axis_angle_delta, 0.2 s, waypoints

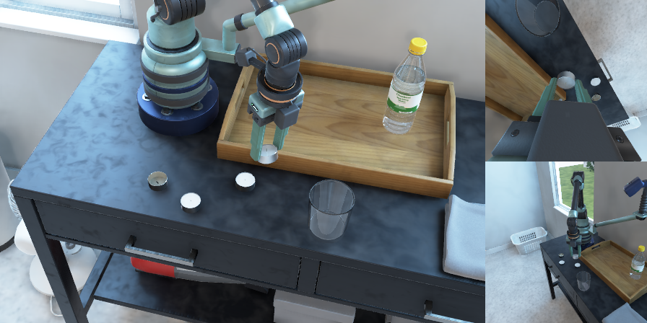R 215 242 913, -9 -10 -99, 74 -67 0, 37. Camera 946 378 1673, -66 -16 -73, -25 97 1

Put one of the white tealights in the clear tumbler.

position: 1.1 5.1 -0.3; rotation: 0.46 -0.41 0.79 5.7; gripper: 3.1
